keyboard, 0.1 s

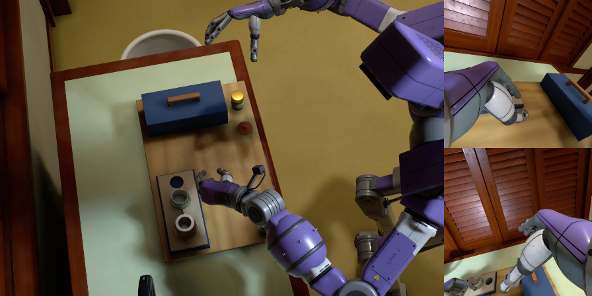R 1 1310 1000, -36 64 -68, -93 -23 28, 96, tips 15 -12 123, 21 106 124, 4 106 125, -13 107 122. L -53 1532 777, -12 62 78, 99 0 15, 15, tips 15 -25 124, 15 -66 125, 6 -44 74, -10 -40 66. Base. Camera 2438, -1 87 48, 100 2 0

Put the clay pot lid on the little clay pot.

L> d13 f1 w24 e4 x4 thumb 0 7 2 index -1 -7 2 middle 0 0 4 ring 0 0 4
